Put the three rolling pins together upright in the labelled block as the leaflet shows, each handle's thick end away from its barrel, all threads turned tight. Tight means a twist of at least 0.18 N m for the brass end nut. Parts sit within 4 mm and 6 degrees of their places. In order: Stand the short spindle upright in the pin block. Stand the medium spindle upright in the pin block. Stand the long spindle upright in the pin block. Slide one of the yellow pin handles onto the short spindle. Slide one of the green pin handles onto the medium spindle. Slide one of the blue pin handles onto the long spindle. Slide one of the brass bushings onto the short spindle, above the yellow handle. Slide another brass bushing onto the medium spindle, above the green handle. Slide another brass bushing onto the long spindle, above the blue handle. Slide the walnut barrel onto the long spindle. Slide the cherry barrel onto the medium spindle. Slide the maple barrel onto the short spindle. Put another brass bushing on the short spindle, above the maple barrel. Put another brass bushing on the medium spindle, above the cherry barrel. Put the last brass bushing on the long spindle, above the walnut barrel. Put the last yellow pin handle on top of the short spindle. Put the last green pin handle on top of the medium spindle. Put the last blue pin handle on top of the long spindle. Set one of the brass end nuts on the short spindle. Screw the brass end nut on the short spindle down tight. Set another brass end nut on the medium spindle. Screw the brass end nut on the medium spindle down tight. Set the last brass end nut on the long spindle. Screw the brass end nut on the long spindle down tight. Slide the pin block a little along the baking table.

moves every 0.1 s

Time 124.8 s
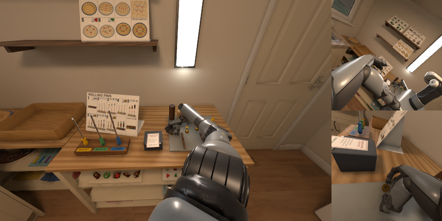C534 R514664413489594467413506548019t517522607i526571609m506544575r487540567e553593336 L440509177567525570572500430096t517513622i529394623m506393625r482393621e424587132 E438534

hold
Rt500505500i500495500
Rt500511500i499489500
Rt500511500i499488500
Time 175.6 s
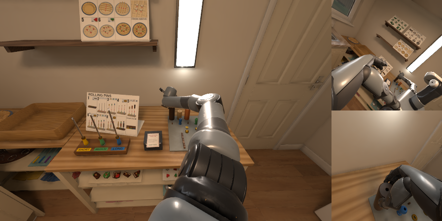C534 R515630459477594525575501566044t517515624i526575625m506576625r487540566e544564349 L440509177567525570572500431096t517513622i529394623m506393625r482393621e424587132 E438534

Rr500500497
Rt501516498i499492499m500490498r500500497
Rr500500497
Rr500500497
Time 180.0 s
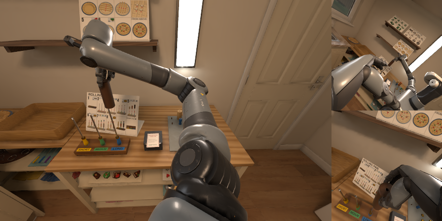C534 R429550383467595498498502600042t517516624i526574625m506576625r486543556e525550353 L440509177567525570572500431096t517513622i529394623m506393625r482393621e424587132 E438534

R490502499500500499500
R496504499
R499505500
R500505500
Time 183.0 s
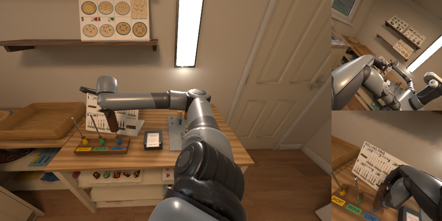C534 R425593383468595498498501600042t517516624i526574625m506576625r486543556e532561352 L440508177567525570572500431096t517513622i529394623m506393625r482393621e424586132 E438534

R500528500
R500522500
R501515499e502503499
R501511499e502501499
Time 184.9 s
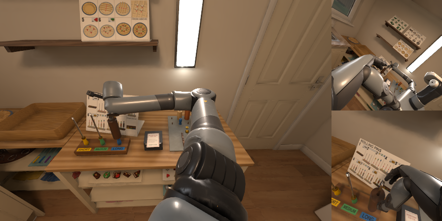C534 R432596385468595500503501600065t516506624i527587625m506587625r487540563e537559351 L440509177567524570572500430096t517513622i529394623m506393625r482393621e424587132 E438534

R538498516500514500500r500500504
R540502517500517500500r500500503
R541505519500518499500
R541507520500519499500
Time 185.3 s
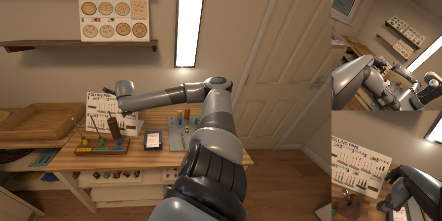C534 R449597394469595508528501596066t516505624i527588625m506588625r487540566e546547347 L440509177567525570572500430096t517513622i529394623m506393625r482393621e424587132 E438534

R541508521500519500500
R541508522501518500500
R541508523501518500500e500468487
R542509525500519499500e500480491
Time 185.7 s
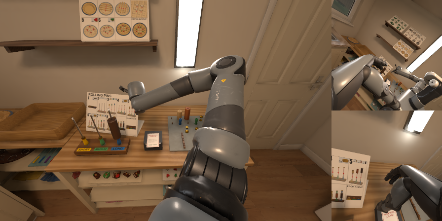C534 R468600404472594517554501584066t516505624i527588625m506588625r487540567e548530341 L440509177567524570572500430096t517513622i529394623m506393625r482393621e424587132 E438534

R542509526500519499500e499487494
R543512527500518500500e500493497
R543511527501517500500e501499499
R542511528501516499500e501503501
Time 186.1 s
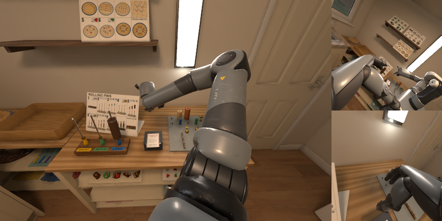C534 R487605416477594525574500567066t516505624i527588625m506588625r487540567e548526339 L440509177567525570572500431096t517513622i529394623m506393625r482393621e424587132 E438534

R542512528500516499500
R542512528500515500500
R541512528501514500500
R541513528501513500500
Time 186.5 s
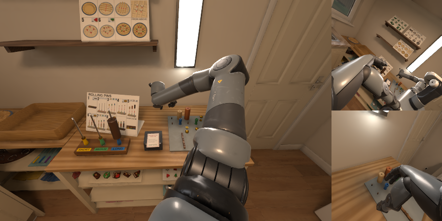C534 R505611429483594529587500549066t516505624i527588625m506588625r487540567e549529341 L440509177567525570572500431096t517513622i529394623m506393625r482393621e424587132 E438534

R541513528501512500500
R542513527501510500500
R542513526500507499500
R542513526500505499500
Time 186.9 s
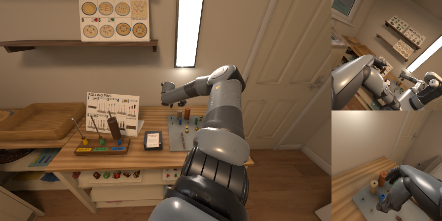C534 R524617441488594531593500537066t516505624i527588625m506588625r487540567e550537343 L440509177567525570572500431096t517513622i529394623m506393625r482393621e424587132 E438534

R543514525
R544515523
R543514520
R540513516501500500500
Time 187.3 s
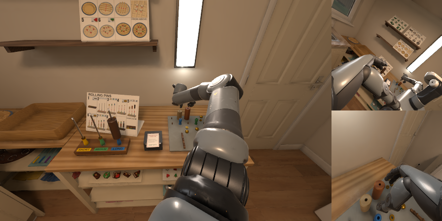C534 R543623450488594531594500535066t516505624i527588625m506588625r487540567e551544345 L440509177567525570572500431096t517513622i529394623m506393625r482393621e424587132 E438534

R529510511
R519507506
R510503503
hold
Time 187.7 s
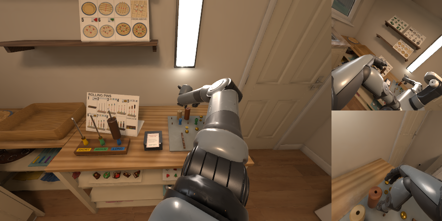C534 R551626453488594532593500535066t516505624i527588625m506588625r487540567e552548345 L440509177567525570572500431096t517513622i529394623m506393625r482393621e424587132 E438534

hold
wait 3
R499500500
R498501500
hold
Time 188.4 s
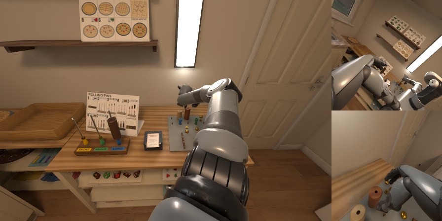C534 R550626453488594532593500535066t516505624i527588625m506588625r487540567e552549345 L440509177567525570572500431096t517513622i529394623m506393625r482393621e424587132 E438534

R500500500
hold
hold
R498509505t501499500i500501500
R496517511t501504500i500498500m500497499r500500499
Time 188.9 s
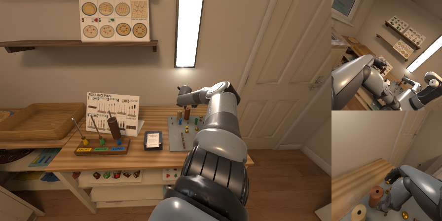C534 R550628454488594532594500535067t517505624i527588625m506588625r487540567e552551346 L440509177567525570572500431096t517513622i529394623m506393625r482393621e424587133 E438534

R496520512t500501500i500499500m500498500r500500501
R496518511t500501500m500499500r500500501
R497515508t500508500i500496500m500496500r500500498
R497511506t500501500i500500499m500499500r500500499
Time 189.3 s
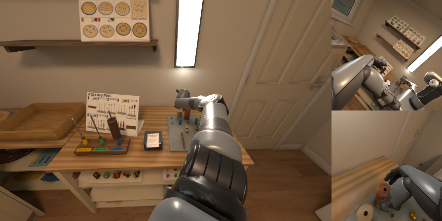C534 R548636458488594531594500535058t517510624i527585625m506584625r487540566e547564347 L440509177567525570572500431096t517513622i529394623m506393625r482393621e424587132 E438534

R498506504t500506500i500497500m500497500r500500498
Rt500497500i500501500m500502500r500500501
hold
hold
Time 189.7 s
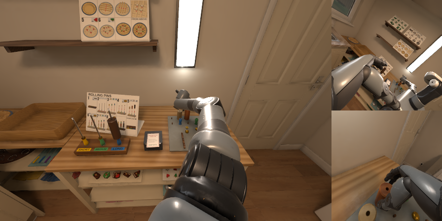C534 R548637459488594532594500535060t517509624i527585625m506585625r487540566e545567348 L440509177567525570572500431096t517513622i529394623m506393625r482393621e424587132 E438534

hold
hold
Rt500504500i499495500m500494500
Rt500510500i499489500m500489500
Rt500510500i499488500m500488500
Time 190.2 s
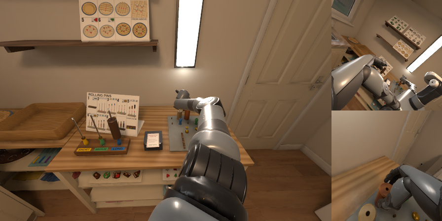C534 R548637459488594532594500535047t517514624i526578625m506578625r487540566e545567348 L440509177567525570572500431096t517513622i529394623m506393625r482393621e424587132 E438534

Rt500510500i499490500m500493500
Rt500504500m500494500
Rt500501499i500499499m500498499
Rt501507498i500497499m500495498r500500498
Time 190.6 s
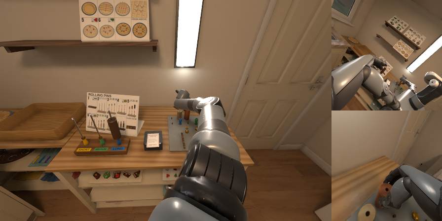C534 R548637459488594532594500535040t517516624i526572624m506574625r487540566e545567348 L440509177567525570572500431096t517513622i529394623m506393625r482393621e424587132 E438534

Rt501514497i500495499m500493498r500500497
Rt501515497i500494499m500493498
Rt501516498i499492499m500491498r500500497
Rm500490498r500500497
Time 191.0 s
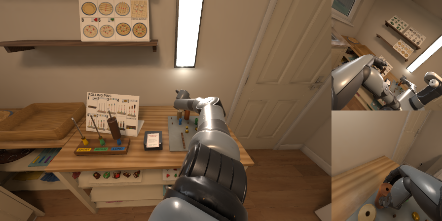C534 R548637459488594532594500535038t517518623i526572625m506574625r487540563e545567348 L440509177567525570572500430096t517513622i529394623m506393625r482393621e424587132 E438534

hold
Rt501511498i500495499m500493498r500500497
R500495499
R500487499r500501497
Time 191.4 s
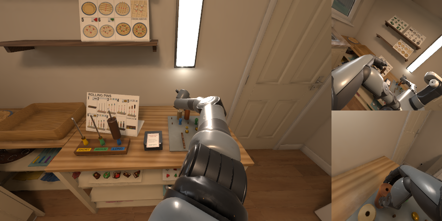C534 R548636459488594532594500535038t517517624i526571625m506573625r487540559e546566348 L440509177567525570572500431096t517513622i529394623m506393625r482393621e424587132 E438534

R500479500
R499474500
R497469498t501513498i500495499m500493498r500501499
R493461497t501515498i500494499m500492498
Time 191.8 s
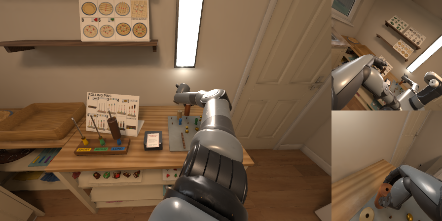C534 R547624459488594532594500535038t517518624i526571625m506573625r487542557e548559347 L440509177567525570572500430096t517513622i529394623m506393625r482393621e424587132 E438534

R485456496t501517497i500493499m500491498r500501499
R477456492
R468460489t501516497m500491497
R462465488
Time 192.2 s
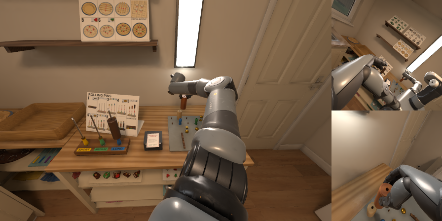C534 R535605455488594532594500535038t517518624i526571625m506573625r486543557e549546346 L440509177567525570572500430096t517513622i529394623m506393625r482393621e424587132 E438534

R458471488500498500500
R456475487500496500500
R456479486499493500500
R455480486499491500500
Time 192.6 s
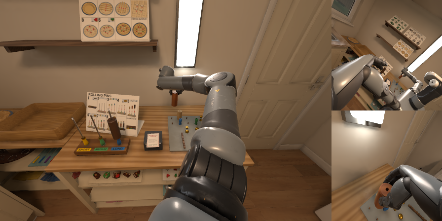C534 R516595449486594531591499542038t517518624i526571625m506573625r486543557e548543346 L440509177567525570572500430096t517513622i529394623m506393625r482393621e424587132 E438534

R454481485500491500500
R453482485500490501500
R453483485499489501500
R454484484500489500500
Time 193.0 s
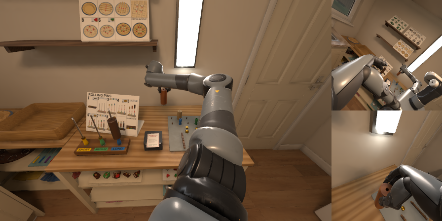C534 R495587443481594528583500556038t517518624i526571625m506573625r486543557e546544347 L440509177567525570572500431096t517513622i529394623m506393625r482393621e424587132 E438534

R454485483500488500500
R454484483500488500500
R453483483500488500500e485508506
R454484482500488500500e484509506
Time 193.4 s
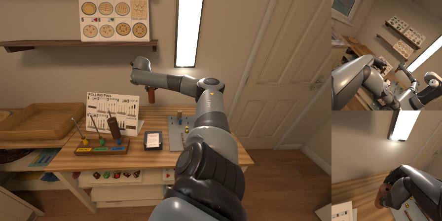C534 R475580435477594525572499570038t517518624i526571625m506573625r486543557e541548349 L440509177567525570572500431096t517513622i529394623m506393625r482393621e424587132 E438534

R455484481500488501500e483511506
R455485480500488501500e479508506
R455484479500487500500
R456484478500487500500
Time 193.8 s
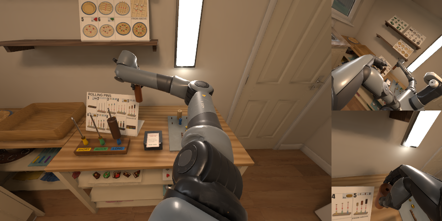C534 R455573426473594520557499582038t517518624i526571625m506573625r486543557e532552352 L440508177567525570572500431096t517513622i529394623m506393625r482393621e424586132 E438534

R457485477500488500500
R458486475500488500500
R459487473499488501500
R459487471500488501500
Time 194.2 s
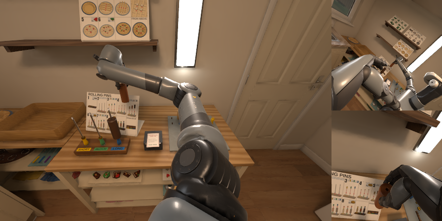C534 R436567415469594514541500591038t517518624i526571625m506573625r486543557e521555353 L440508177567525570572500431096t517513622i529394623m506393625r482393621e424586132 E438534

R461488468500488500500
R463490466500489500500e480499499
R465491463500490500500
R468494461500491500500
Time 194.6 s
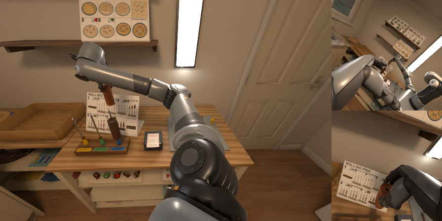C534 R420564399468594509526499597038t517518624i526571625m506573625r486543557e512556353 L440509177567525570572500431096t517513622i529394623m506393625r482393621e424587132 E438534

R471497460500491501500
R475499461499493501500
R482501467499495500500
R488502475500496500500
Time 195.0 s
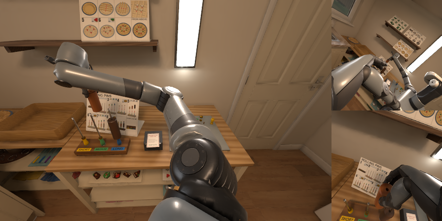C534 R410564383467594506517500599038t517518624i526571625m506573625r486543557e505558352 L440509177567525570572500430096t517513622i529394623m506393625r482393621e424587132 E438534

R494502485e497498500
R498501494e500497500
Re500499500
hold
hold
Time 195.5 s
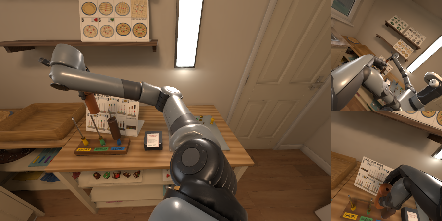C534 R408564380467594505515500599038t517518624i526571625m506573625r486543557e504558352 L440509177567525570572500431096t517513622i529394623m506393625r482393621e424587132 E438534

R493499501
R486499503
R482500504
R483501504
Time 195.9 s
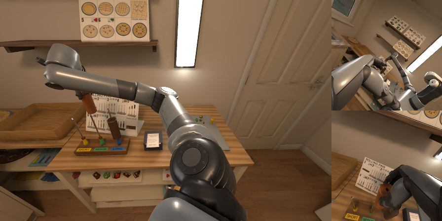C534 R403564382467594505515500599038t517518624i526571625m506573625r486543557e498558351 L440509177567525570572500431096t517513622i529394623m506393625r482393621e424587132 E438534

R487501503
R493503501
R497505500
R500505501
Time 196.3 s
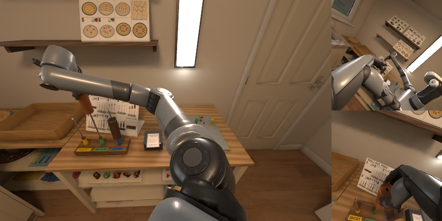C534 R399566382467594505515500599038t517518624i526571625m506573625r486543557e495558350 L440509177567525570572500431096t517513622i529394623m506393625r482393621e424587132 E438534

R500505500
R500505500
R500505500
R501504500
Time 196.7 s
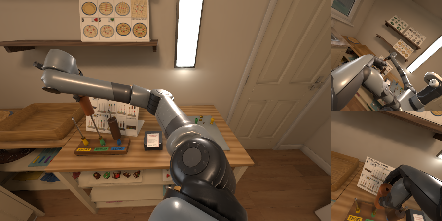C534 R399568383467594505515500599038t517518624i526571625m506573625r486543557e496559350 L440509177567525570572500431096t517513622i529394623m506393625r482393621e424587132 E438534

hold
hold
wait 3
R501499499
hold
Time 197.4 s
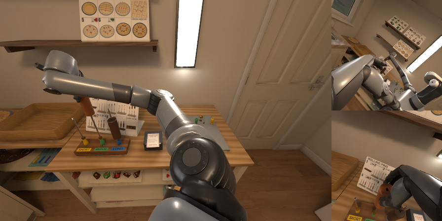C534 R399569382467594505515500599038t517518624i526571625m506573625r486543557e496560350 L440509177567525570572500431096t517513622i529394623m506393625r482393621e424587132 E438534

hold
hold
R500510500
R500521500
